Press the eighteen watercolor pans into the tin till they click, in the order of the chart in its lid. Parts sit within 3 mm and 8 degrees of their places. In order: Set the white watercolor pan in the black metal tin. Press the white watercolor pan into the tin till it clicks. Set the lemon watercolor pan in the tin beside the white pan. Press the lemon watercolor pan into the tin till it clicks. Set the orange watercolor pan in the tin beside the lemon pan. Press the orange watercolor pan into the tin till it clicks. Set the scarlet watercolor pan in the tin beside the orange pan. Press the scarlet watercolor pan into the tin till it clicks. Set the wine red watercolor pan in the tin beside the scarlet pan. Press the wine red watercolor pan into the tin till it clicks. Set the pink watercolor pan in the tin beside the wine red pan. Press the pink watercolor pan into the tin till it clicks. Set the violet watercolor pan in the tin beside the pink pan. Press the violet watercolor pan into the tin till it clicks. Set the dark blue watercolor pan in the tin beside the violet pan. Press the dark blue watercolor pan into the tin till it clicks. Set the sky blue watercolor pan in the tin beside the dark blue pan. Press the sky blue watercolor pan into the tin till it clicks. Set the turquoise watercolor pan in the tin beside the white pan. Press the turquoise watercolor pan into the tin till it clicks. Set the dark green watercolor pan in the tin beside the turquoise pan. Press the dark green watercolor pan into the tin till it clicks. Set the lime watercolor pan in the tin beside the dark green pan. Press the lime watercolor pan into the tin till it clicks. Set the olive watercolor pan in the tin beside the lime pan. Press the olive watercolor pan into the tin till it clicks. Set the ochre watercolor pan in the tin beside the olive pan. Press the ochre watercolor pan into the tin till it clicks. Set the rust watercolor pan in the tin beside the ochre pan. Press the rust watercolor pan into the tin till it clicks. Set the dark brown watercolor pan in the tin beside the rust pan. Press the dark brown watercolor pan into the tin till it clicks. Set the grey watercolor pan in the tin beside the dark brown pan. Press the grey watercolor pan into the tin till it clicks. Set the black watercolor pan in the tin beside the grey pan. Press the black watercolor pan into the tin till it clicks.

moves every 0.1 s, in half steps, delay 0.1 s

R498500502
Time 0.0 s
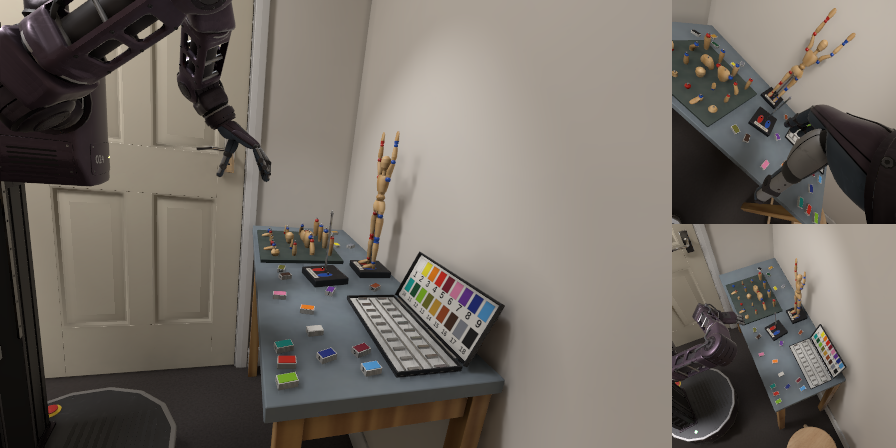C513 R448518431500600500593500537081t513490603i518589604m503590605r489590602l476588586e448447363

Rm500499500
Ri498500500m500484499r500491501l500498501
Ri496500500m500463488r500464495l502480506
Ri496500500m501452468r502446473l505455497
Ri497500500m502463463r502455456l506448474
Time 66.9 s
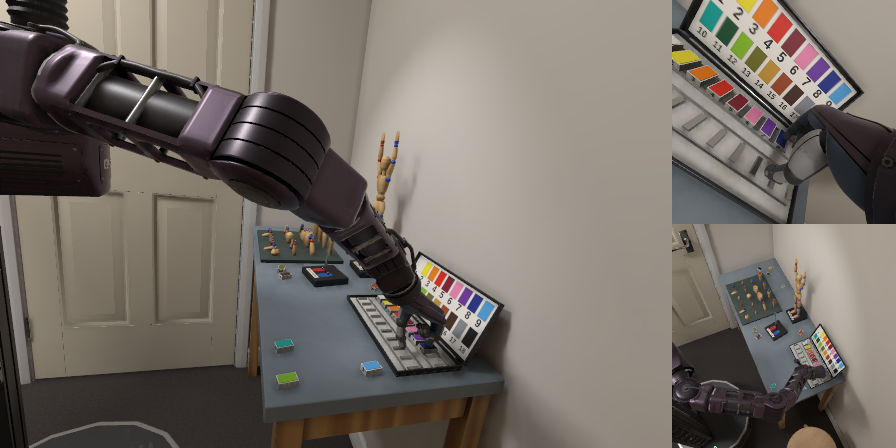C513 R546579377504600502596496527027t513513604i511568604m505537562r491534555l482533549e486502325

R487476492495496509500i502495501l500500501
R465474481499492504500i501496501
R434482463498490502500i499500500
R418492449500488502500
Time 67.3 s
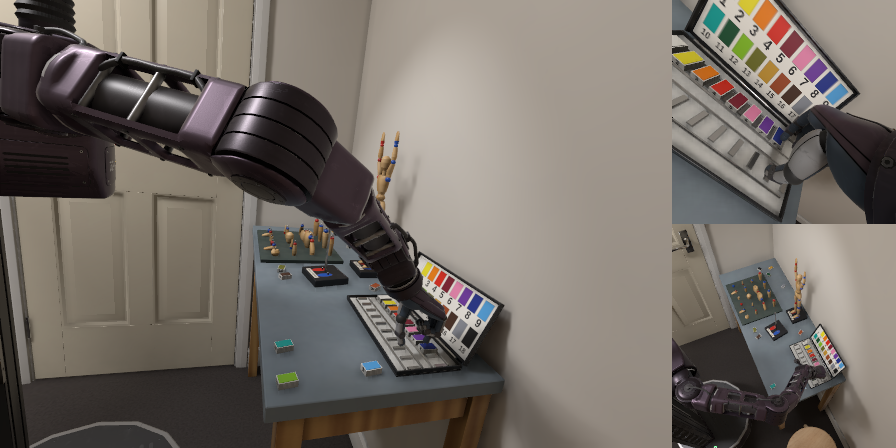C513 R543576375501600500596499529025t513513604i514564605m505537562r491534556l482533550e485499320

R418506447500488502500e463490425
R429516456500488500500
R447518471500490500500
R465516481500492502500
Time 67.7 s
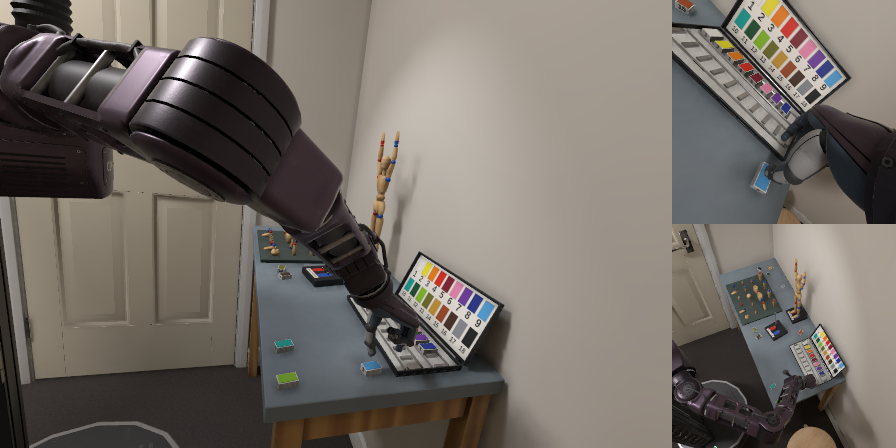C513 R528577365501600500593500537025t513513604i513565605m505537562r491534556l482533550e478498306

R482508490
hold
hold
hold
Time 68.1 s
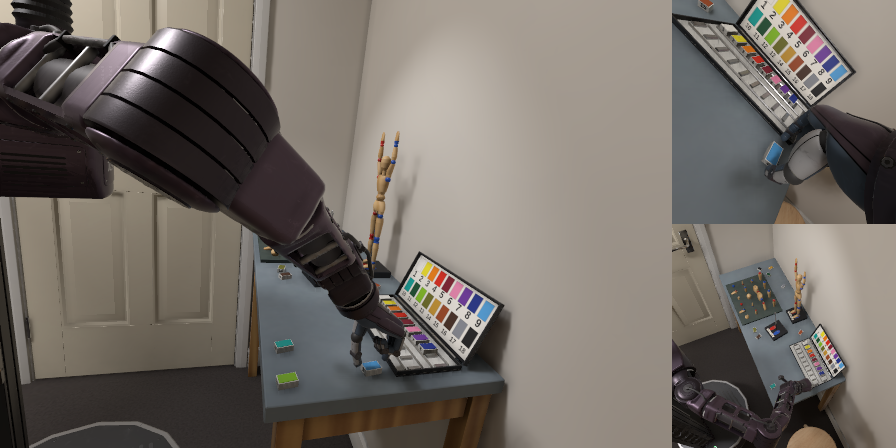C513 R524579362500600500592500540025t513513604i513565605m505537562r491534556l482533550e476498302

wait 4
R500500500
hold
hold
hold
R498508502t500505500i500495500
R498518502500502498500
R498518502i500495500
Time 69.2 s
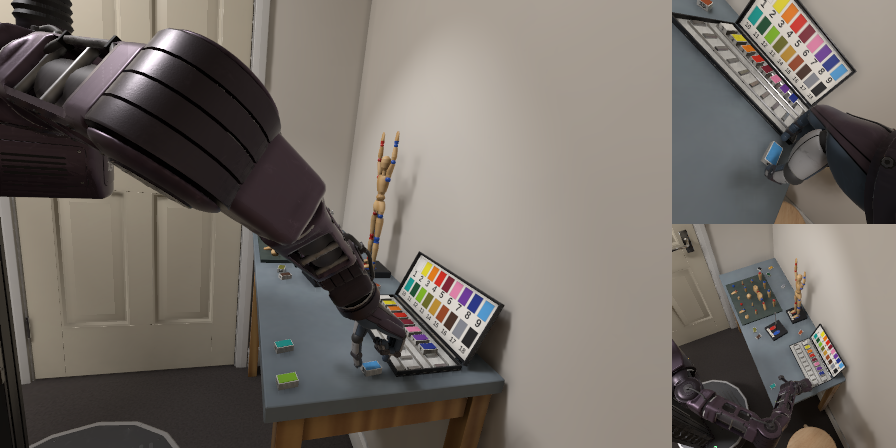C513 R524580362500600500592500540024t513514604i513564605m505537562r491534556l482533550e476498302

R500510502t500504500i500495500
R498504500t500504500i500495500
R498498500t500504500i500495500
R498484500t500502499i500497499
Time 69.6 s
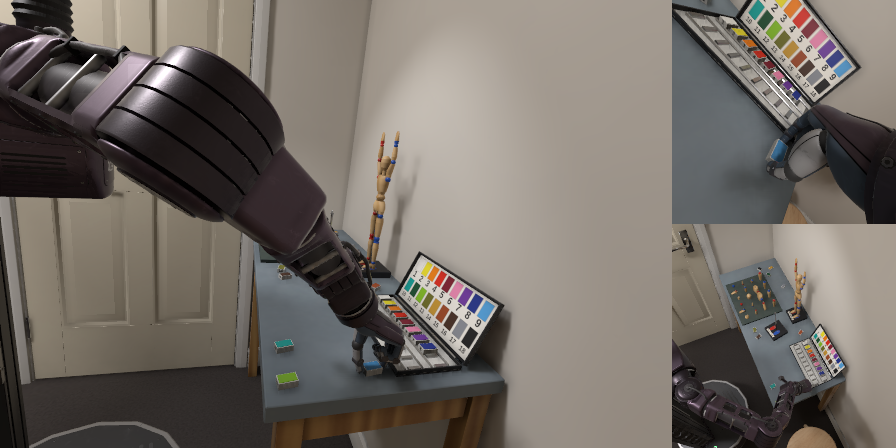C513 R524582362500600500592500539017t513519605i513559606m505537562r491534556l482533550e477500303

R502468502t500506499i501493498m500500499r500500499l500500499
R515462508500504500500t501511498i502489497m500500497r500500497l501500498
R536468513500506500500t501512497i502489497
R564482521500508500500t501512497i501488497m500500497l501500498
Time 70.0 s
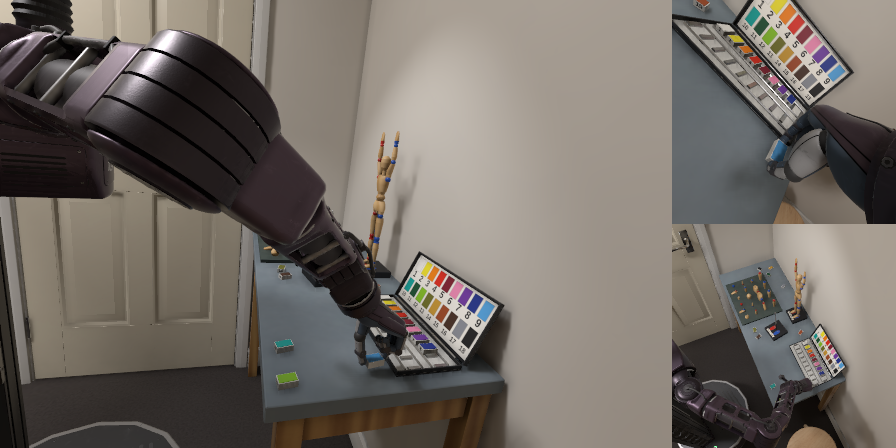C513 R525577362500600500592500539016t513519604i513558605m505537561r491534555l482533549e476498302

R587492528500510500500t501512497m500500497r500500498l501500498e540494567
R600498532500510500500r500500498
R600498532498510500500m500500497r500500498l500500498
R578502525500510498500
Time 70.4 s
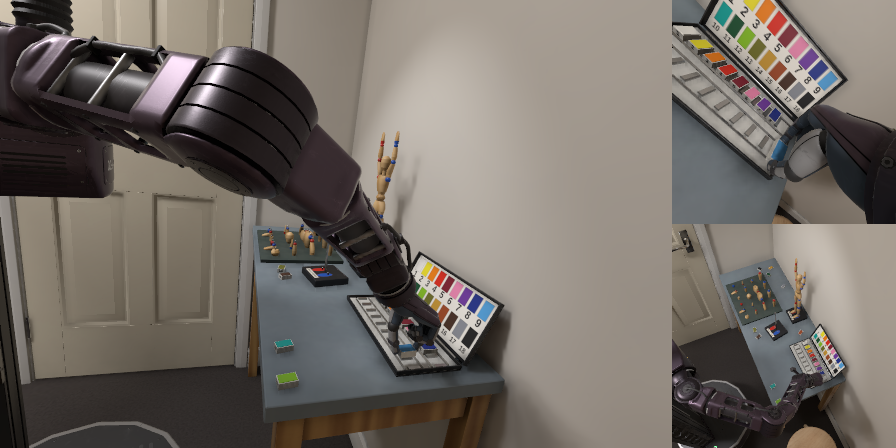C513 R541575367500600500594500533015t513520604i513557605m505537557r492533552l483533547e483497314

R553508519500508498500m500500498r500500498l500500498
R532516510m500500498r500500498
R517520506
R506514501
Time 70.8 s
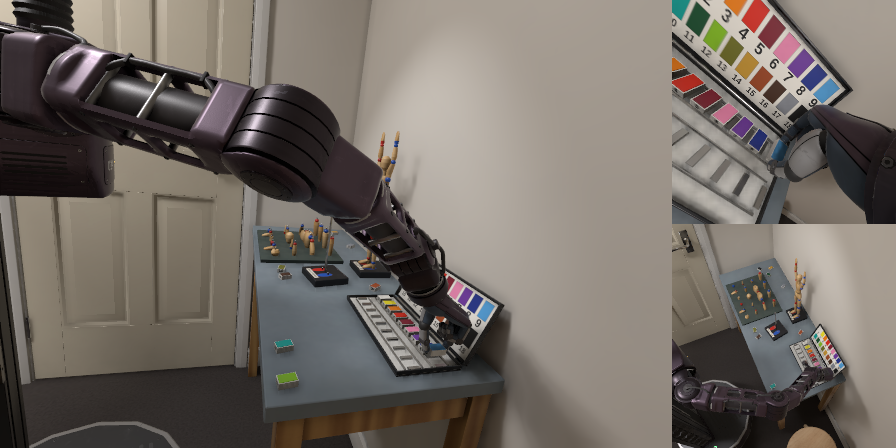C513 R554577372500600500596500528015t513520604i513557605m505537555r492533550l482533545e487500327

Rm500501499r500501499l500501499
hold
R496498501
hold
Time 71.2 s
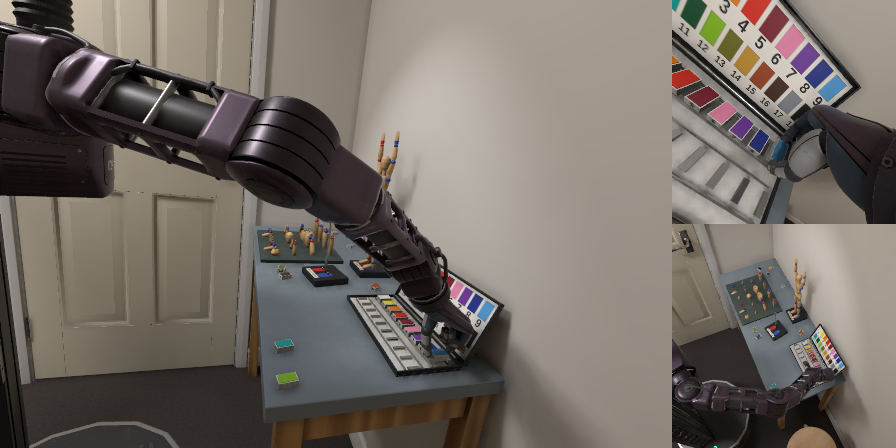C513 R555579372500600500596500528015t513520604i512557605m505538553r492534549l482534544e487501328

Rr500501499l500501499
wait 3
Rr499501499
hold
hold
R496506501500502500500t500506499i501494499
R496512501t500499500i500499500r501499500
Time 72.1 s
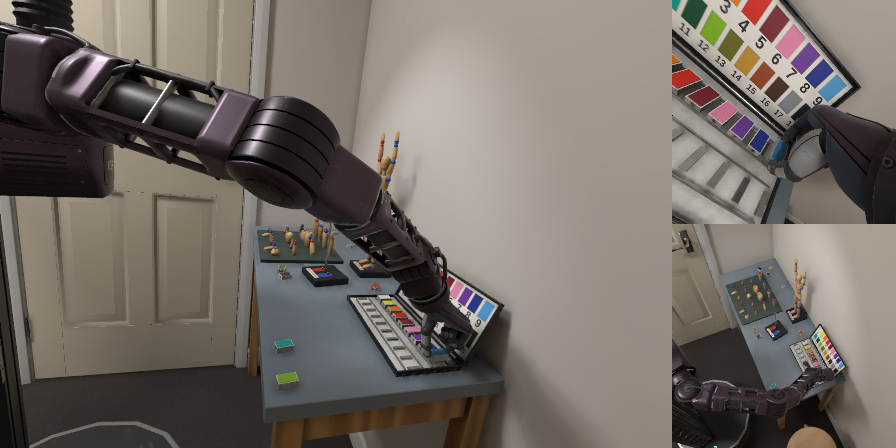C513 R555579372500600500596500528015t513520604i512557605m505538553r491536547l482535542e487501328

R496510503t500498500i500502500
R498500502t500496500i500504500
R496486501t500495500i500506500m500499502r500500501l500500501
R492474499t500495500i500506500m500499505r500499505l500499502
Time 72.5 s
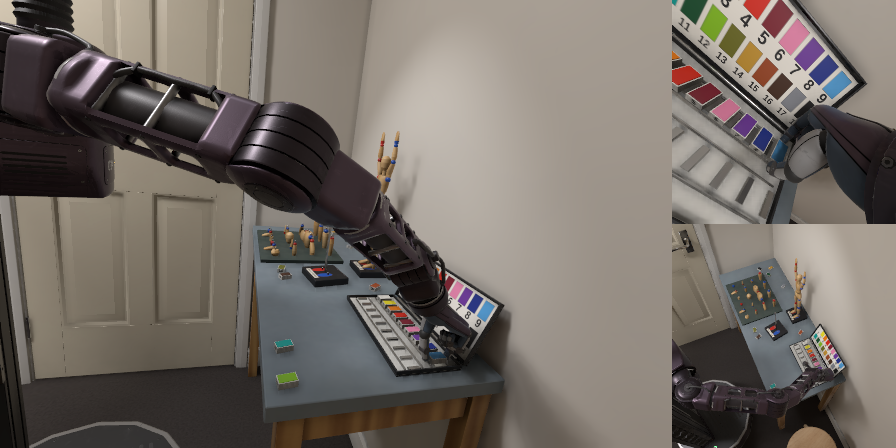C513 R555581372500600500596500527019t513517604i512560605m505538553r492535547l482535542e487502329

R475478494t500497500m500498506r500499504l500498505
R458488490m500499506l500499503
R462500491m500500505r499501503e492488471
R479508495r499500504l500500501
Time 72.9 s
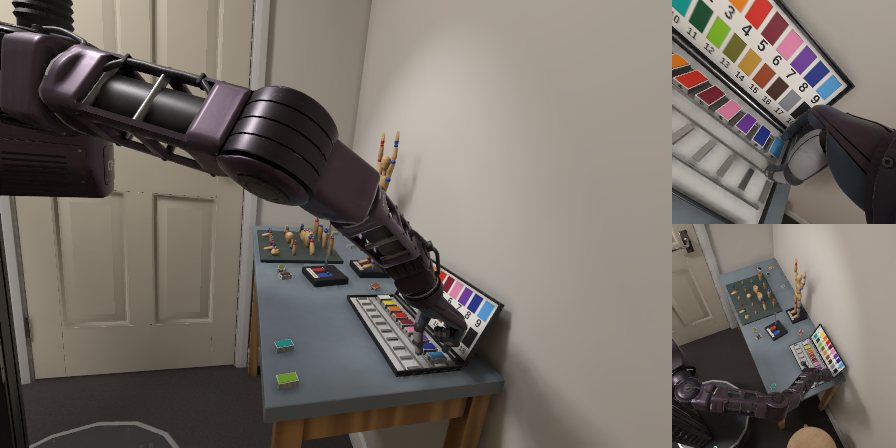C513 R550578371500600500596500527025t513513604i512566605m505536559r492534551l482533546e486500323

R490522499
R492536499r500500502
R489544495i500499500l501500501
R491546495i501499501l501500501
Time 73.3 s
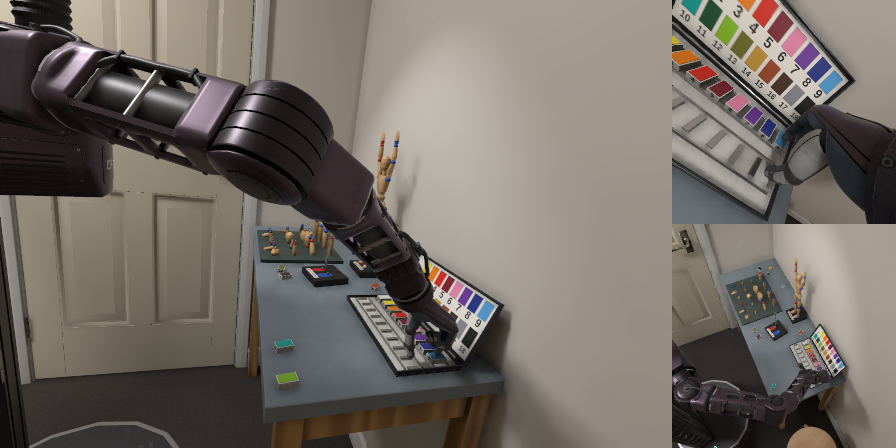C513 R548579370502600501596498527026t513513604i512566605m505536562r491534555l481533547e485500322

R495518497
R498486498i502497502l500500501
R484476500497498508500l500500502
R458474504499494504500
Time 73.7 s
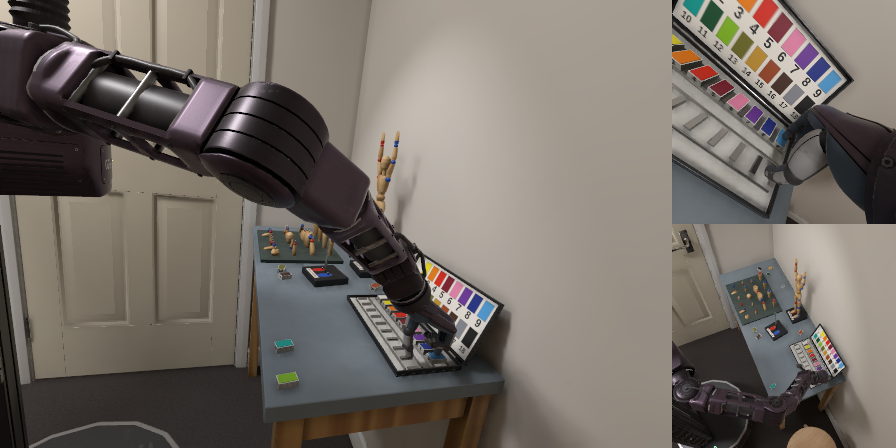C513 R548579370502600501596498527026t513513604i512567605m505536562r492534555l482533548e485500321

R422482505498492502500
R397492503498490500500i500500499e476492447
R387498502500490500500e474494447
R383500503500490500500
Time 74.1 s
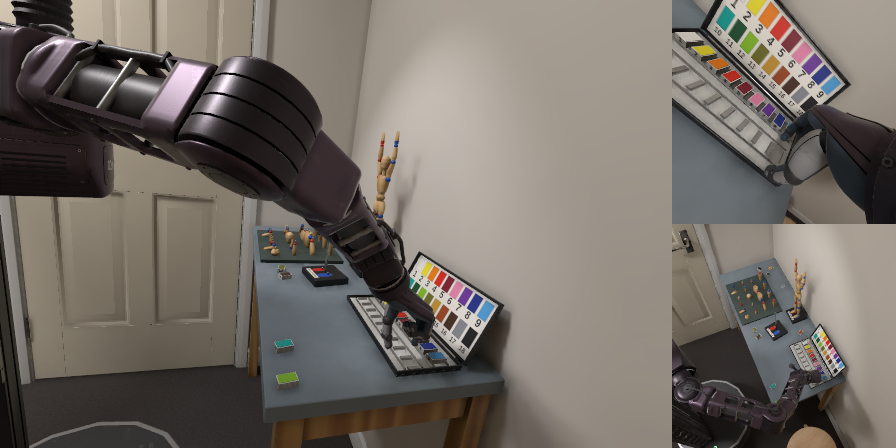C513 R535575370500600500595500532025t513513604i513564606m505536562r492534555l482533550e482497313

R383500505500490502500
R383498505500490502500
R383500503500490502500
R385502502500490500500
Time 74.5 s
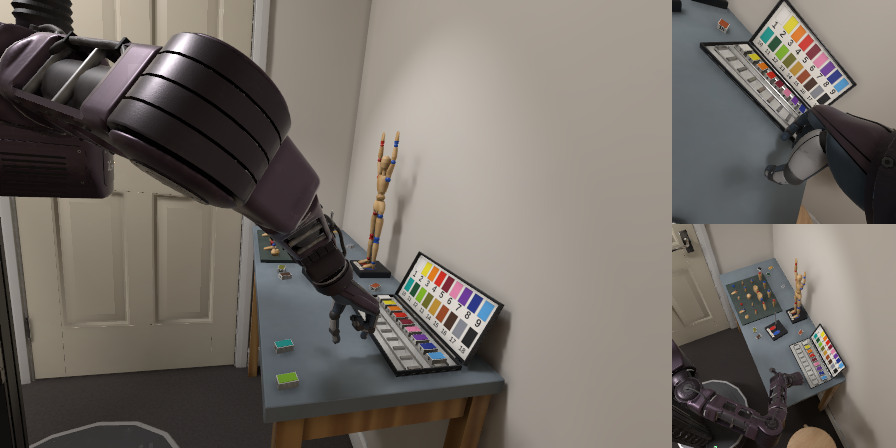C513 R512575370501600500592500538025t513513604i513565605m505536562r492534555l482533550e477498304

R395508503500490500500e488510488
R412516505500490502500
R436518503500492502500
R460516502
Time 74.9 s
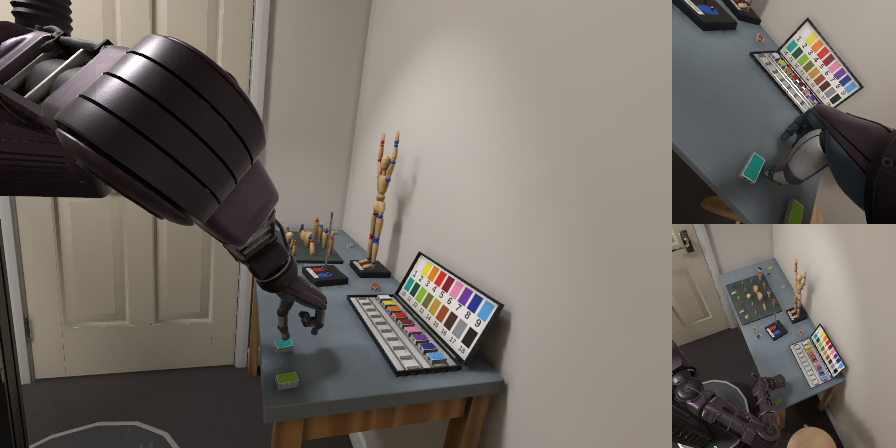C513 R491576370501600500590499544025t513513604i513565605m505536562r492534555l482533550e474500300

R480510501500498500500
hold
R498500502
hold
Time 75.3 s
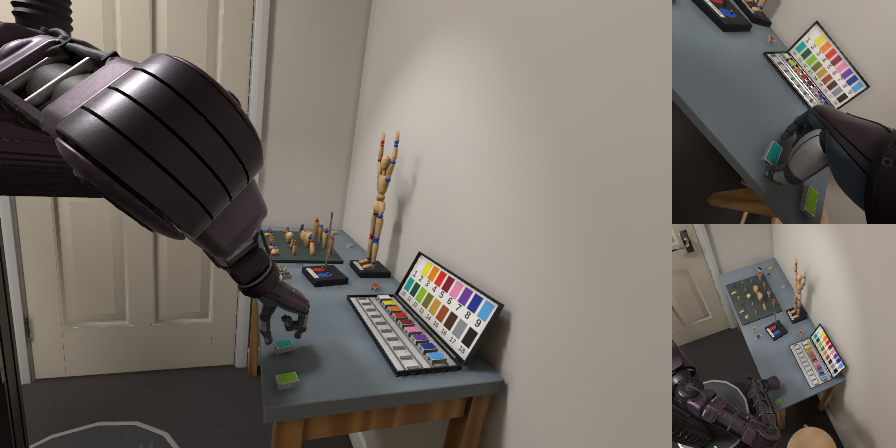C513 R486579370500600500589500546025t513513604i513565605m505536562r492534555l482533550e474502300

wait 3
R500502502
hold
hold
R500500502498500500500
hold
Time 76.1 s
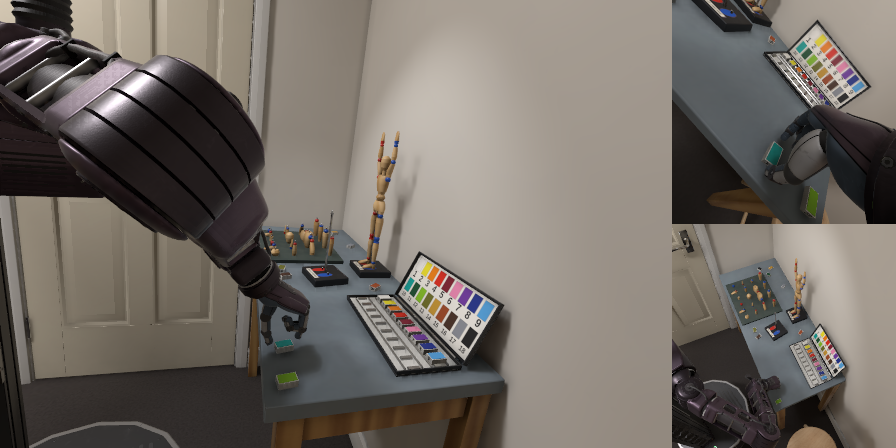C513 R486579370500600500589500546025t513513604i513565605m505536562r492534555l482533550e474502300

hold
R498508500500498500500t500505500i499496500
R498518500
R498518500
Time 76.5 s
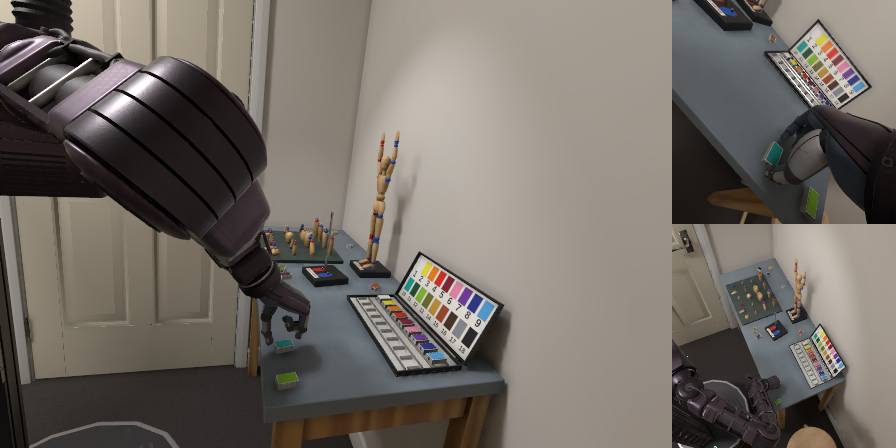C513 R486580371500600500588500547024t513514604i513564605m505536562r492534555l482533550e474502301

R500510500t500504500i500496500
R500504502t500504500i500496500
R500498502i500496500
R498484502t500499500i500501500
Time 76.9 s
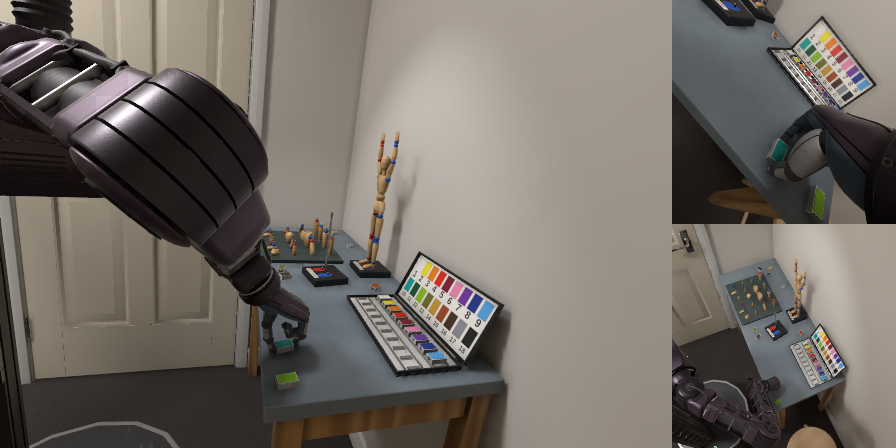C513 R486582370500600500588500547017t513519604i512560605m505536562r492534555l482533550e474504301

R501468504t500504499i501496499
R510464515500504500500t500508498i501491498m500500498r500500498l500500498
R525468531500508500500t501512497i502488497m500500497
R543482556500508500500t501511498i501489498r500500497l501500498e536494553
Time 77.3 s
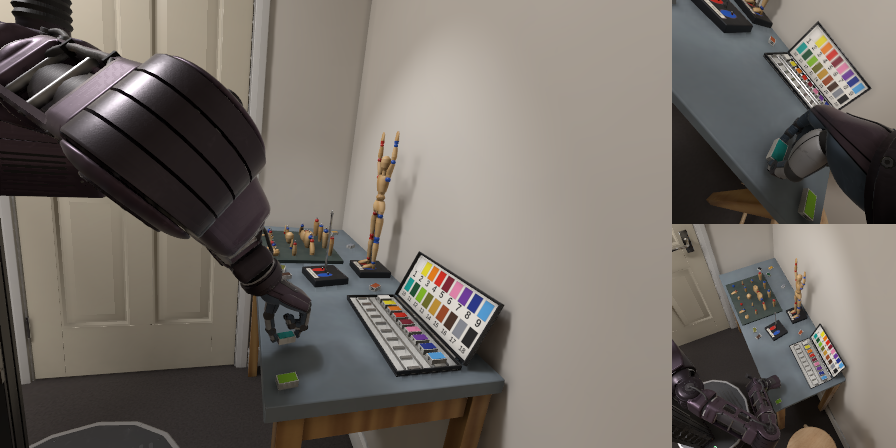C513 R487577371500600500589500546016t513520604i513559605m505536562r492534555l482533550e474502301

R560492576500508500500t501511498i501489498m500500497l501501498e547494576
R567498585500508500500m500500497r500500498
R567498587500508500500r500500498l500500498
R567498587500508498500m500500497r500500498l500500498
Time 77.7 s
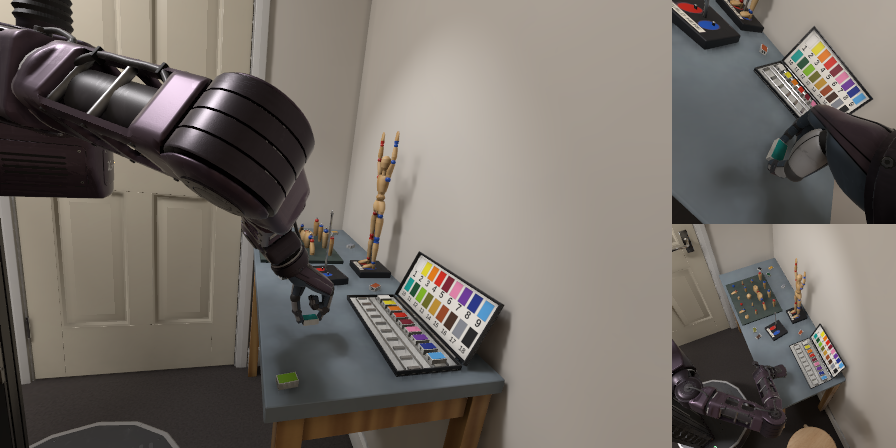C513 R498575385500600500591501541015t513520604i513558605m505536558r492534552l482534547e482501314

R567500587500510498500
R569500587500510498500m500500498r500500498l500500498e521504592
R567498585500508500500e515502593
R567496585500508500500m500501498r500501498l500501498e509504592
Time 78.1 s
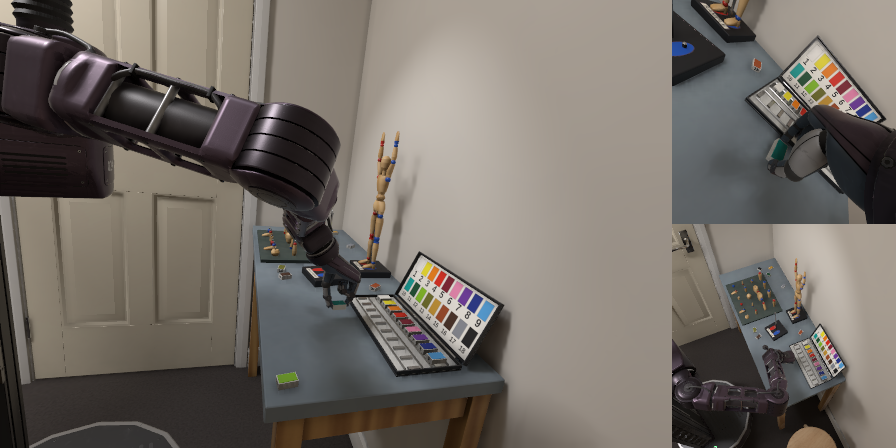C513 R511576402500600499594501535015t513520604i512558605m505536555r492534550l482534545e488502333

R564500582502508498500e503510591
R552506565502508498500e499510579
R537510547500508498500
R520516525500506498500r500501499
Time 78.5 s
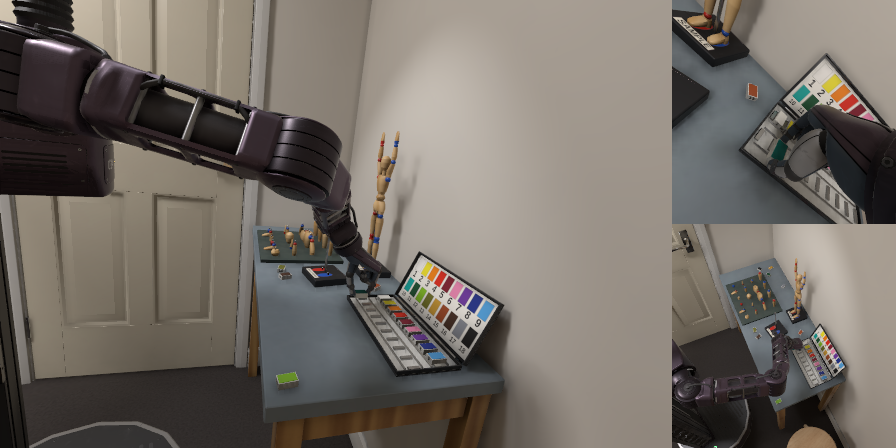C513 R524576419499600500595501530015t513520604i512558605m505537553r492535548l482535543e488503351

R510520513
R503514504
R500506502
hold
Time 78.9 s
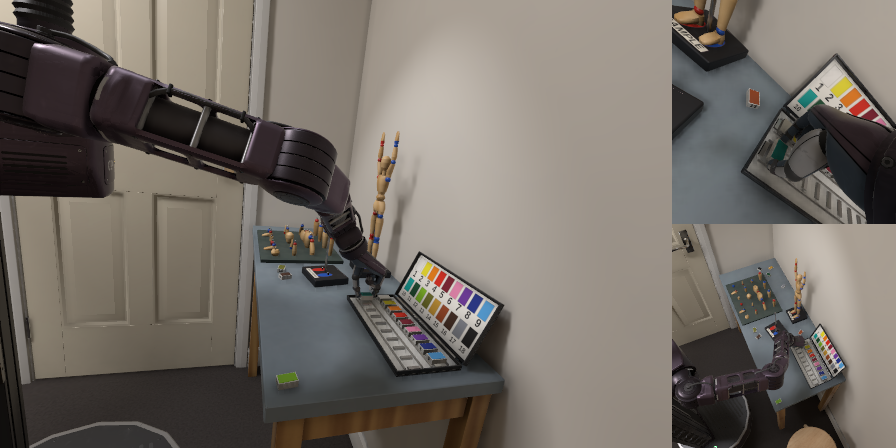C513 R527579422500600500596500527015t513520604i512558605m505537553r492536547l482535543e487506356

hold
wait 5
R496496501
hold
hold
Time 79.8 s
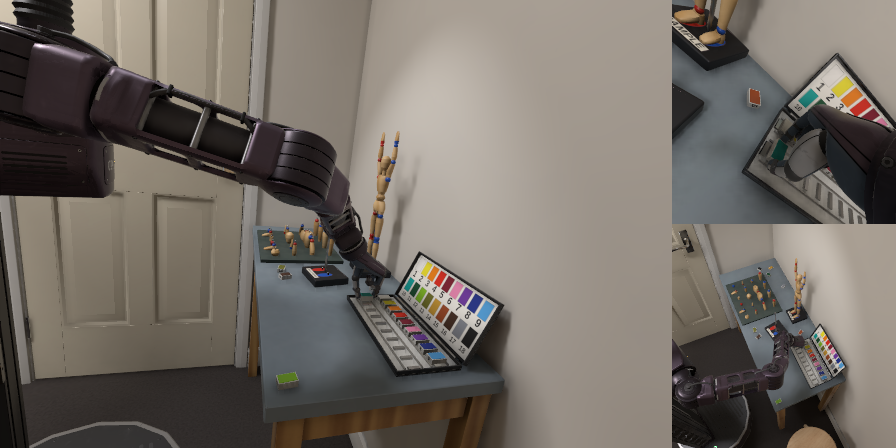C513 R527579422500600500596500527015t513520604i512558605m505537553r492536547l482535543e487506356

hold
R498506500t500508498i501492498
R496512501500502500500t500503500i500497500
R496512501t500499500i500501500
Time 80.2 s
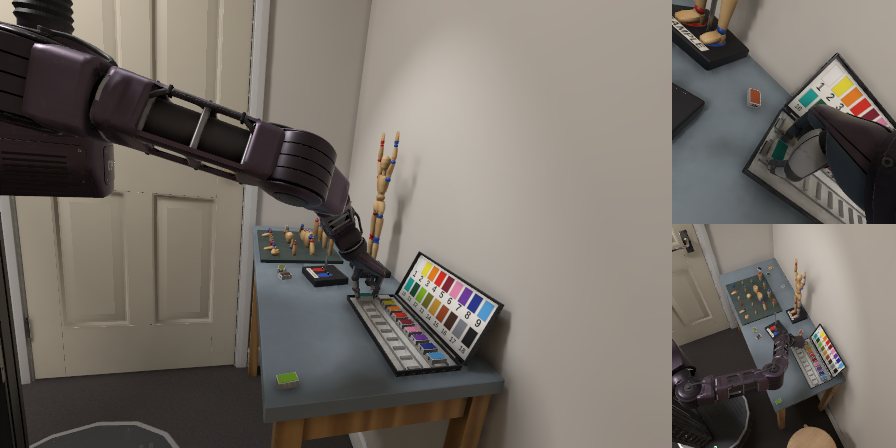C513 R527580422500600500596500527015t513520604i512558605m505537553r492536547l482535543e487506356

R498500500t500497500i500503500
R498486500t500495500i500505500
R494474499t500494500i500506500m500499504r500500501l500500502
R475476496m500500505r500498505l500499503
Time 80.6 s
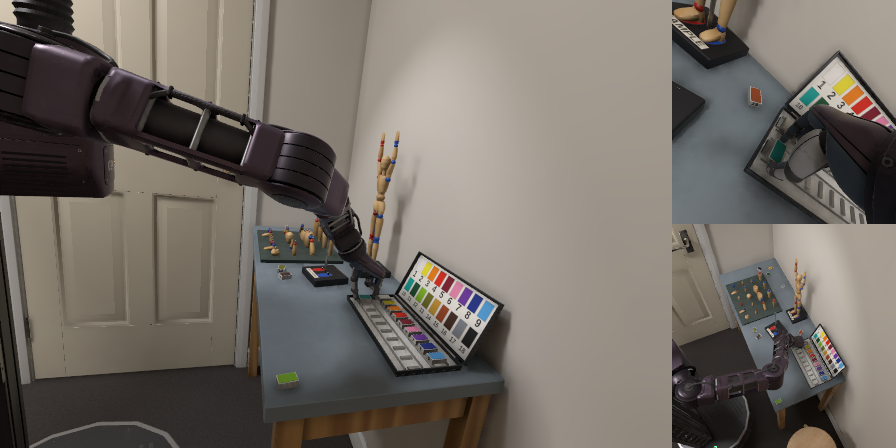C513 R527580422500600500596500527021t512517604i512562605m505537553r492536547l482535543e487507356

R458488490t500498500i500502500m500500506r500499504l500498505
R464500491m500500505l500499503
R479510495m500500504r500500502l500500503
R490524497m500500503l500500501
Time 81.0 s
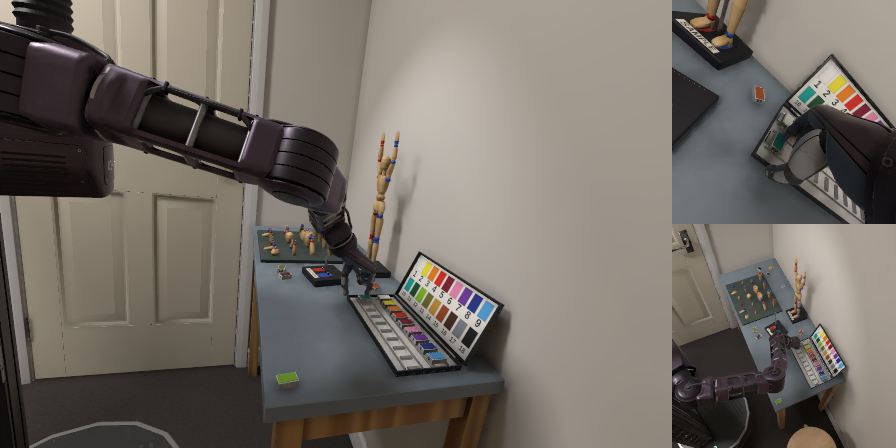C513 R521578421500600500596500527025t512513604i512565605m505537560r492534551l482533547e488505353

R492536497m500500502r500500502l500500501e497514507
R492546497r500500502l501500501
R492546497i501499500
R497518496i502498501r500500502
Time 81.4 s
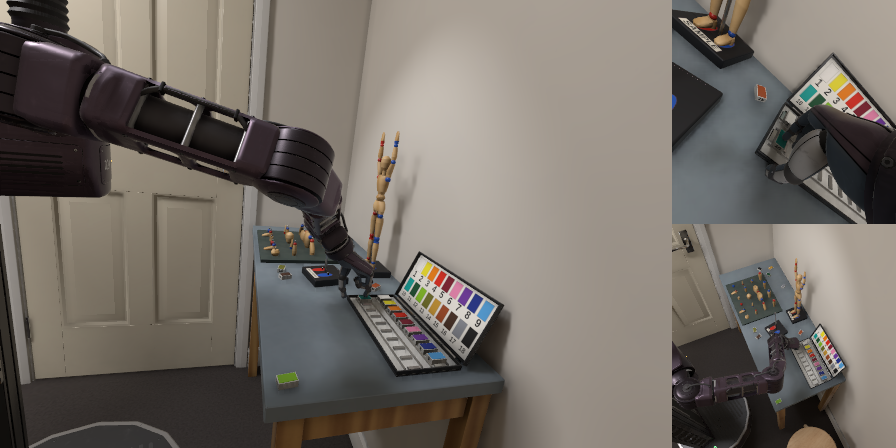C513 R520579421504600502596496526026t512514604i511567604m505537562r492534554l482533549e488507353

R501484496l500500501
R500466488495496509500
R490452473499490504500i501497501l500499501
R477438453500484502500i500499500
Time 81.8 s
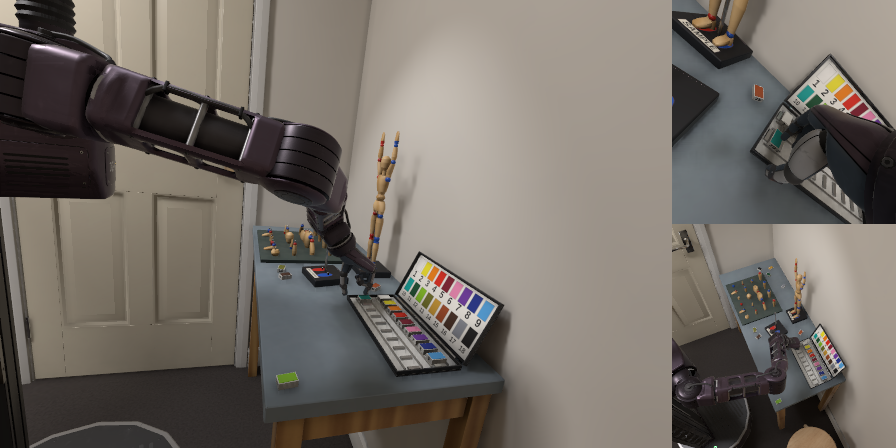C513 R520576419500600500596500528025t512514604i513565605m505537562r492534555l482533550e488505351

R471428438500480500500i499500500e502446415
R472424431498476500500
R470426432498476500500
R470424430500476500500i500501500
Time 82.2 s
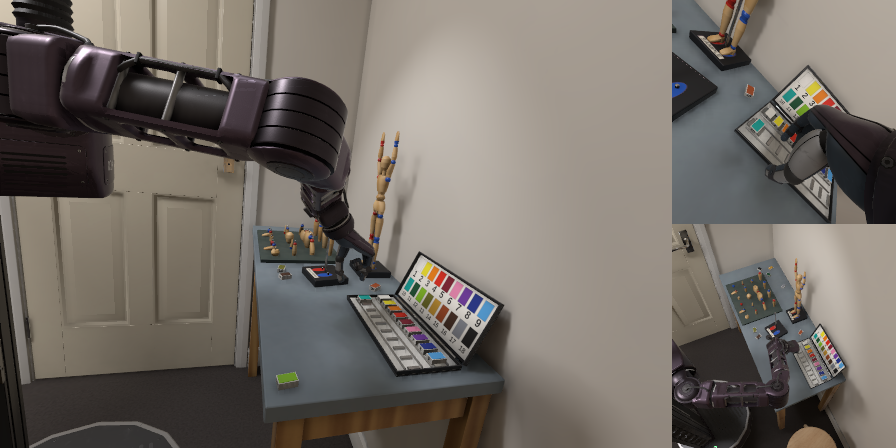C513 R515562407501600500591500542025t512514604i512565606m505537562r492534555l482533550e489495335

R470422430500476502500
R470422432500476502500
R470422432498476500500
R470424430498476500500
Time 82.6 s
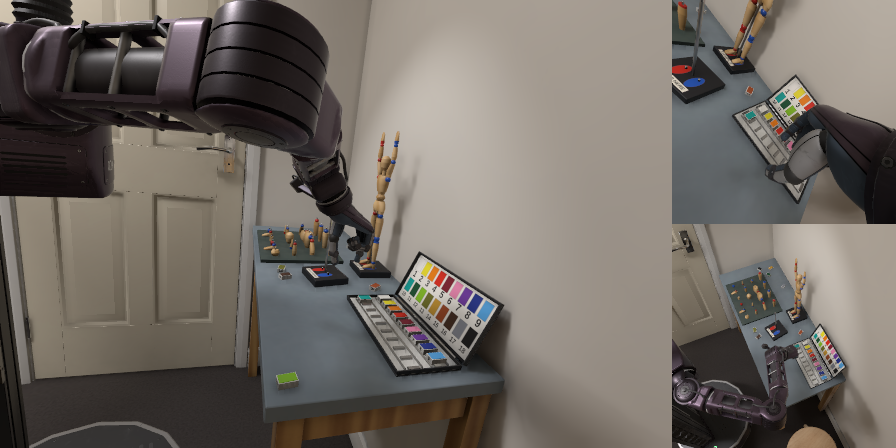C513 R510547392500600500583500556025t512514604i513565606m505537562r492534555l482533550e484488316

R470424430500476500500
R470424430500476500500
R472426433500476500500
R479444451498482502500
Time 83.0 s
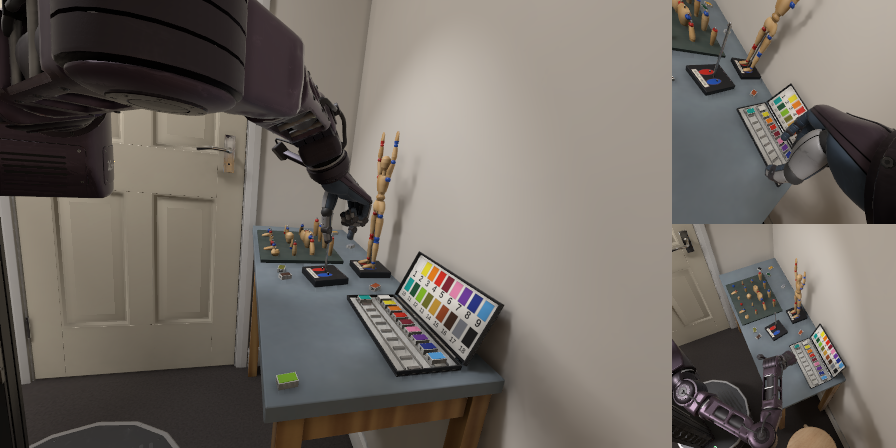C513 R504532378501600500573499568025t512514604i513565606m505537562r492534555l482533550e473485298

R485462468498488502500
R492482487
R497492496500498500500
hold
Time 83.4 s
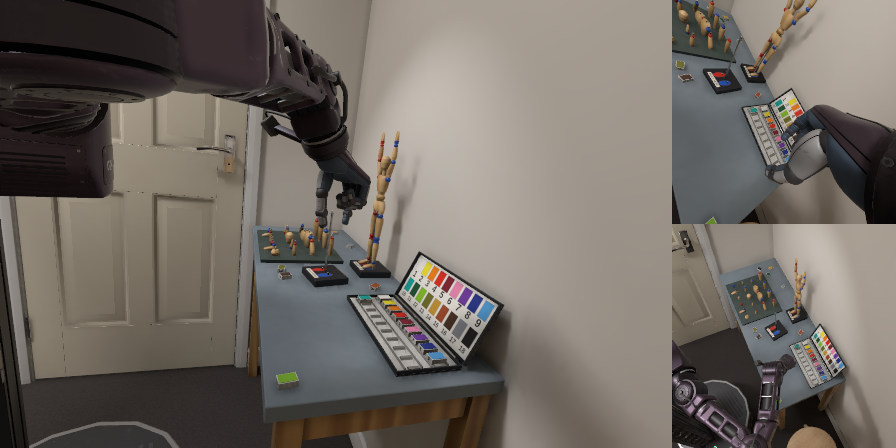C513 R502525372500600500568500574025t512514604i513565606m505537562r492534555l482533550e467485291

hold
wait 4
R500502502
hold
hold
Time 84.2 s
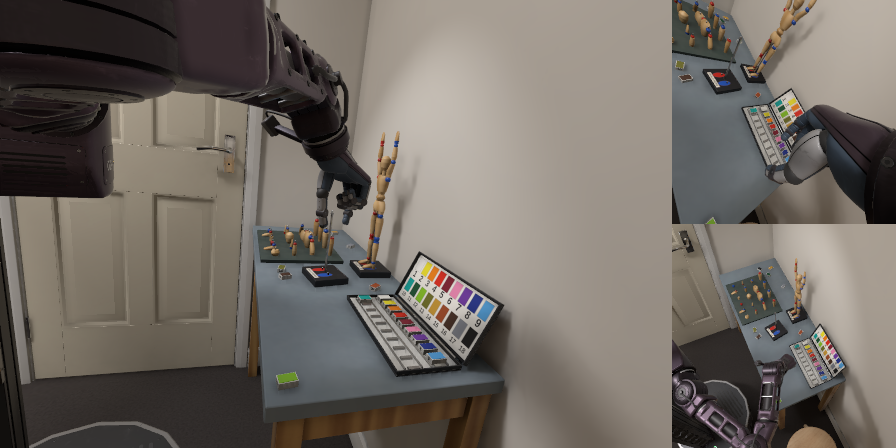C513 R502526372500600500568500574025t512514604i513565606m505537562r492534555l482533550e466485291

R498498502
hold
B502501503
B506505510
B513511522
B520517534
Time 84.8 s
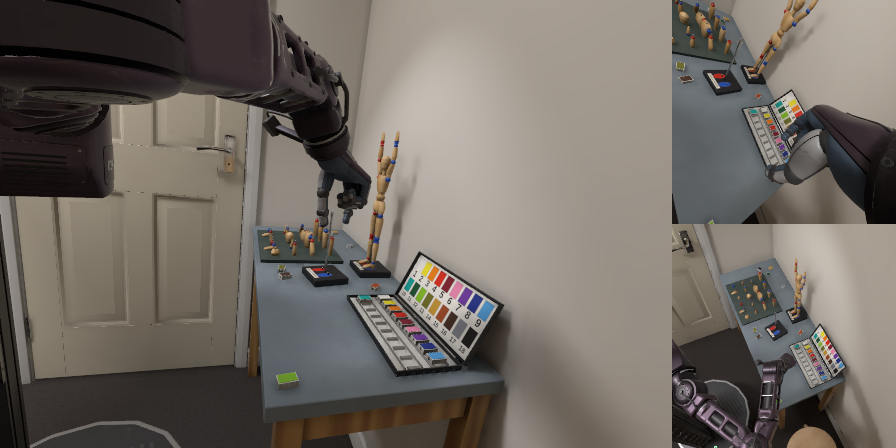C513 R502525374500600500567500574025t512514604i513565606m505537562r492534555l482533550e468485293

B527522545
B532526554
B536530562
B540534569
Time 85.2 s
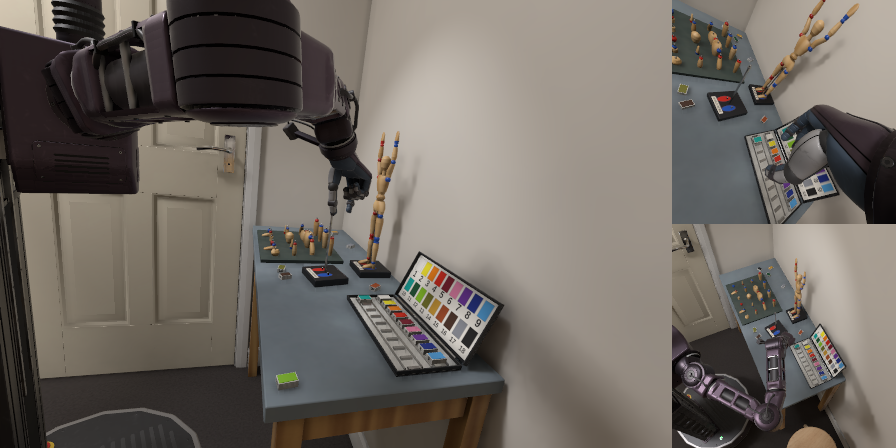C513 R506525403500600500557500582025t512514604i513565606m505537562r492534555l482533550e482485318

B543538575
B545540580
B545540580
B545540579
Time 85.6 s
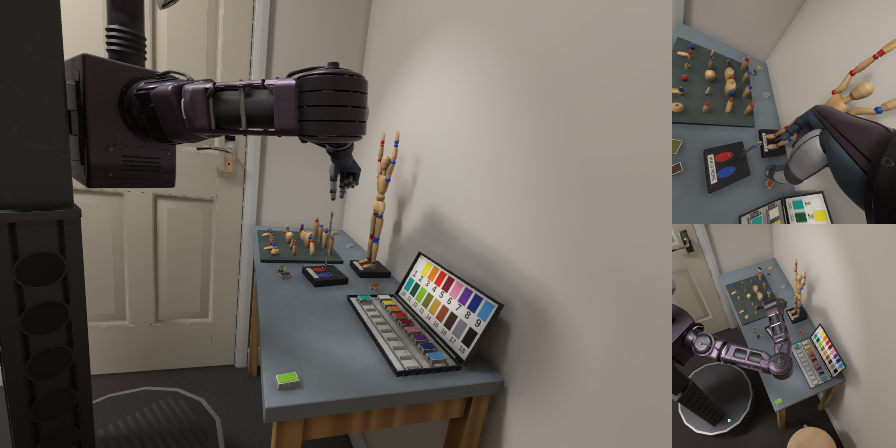C513 R502526454500600500538500593025t512514604i513565606m505537562r492534555l482533550e497485365

B545539577
B542536573
B540534570
B536531563
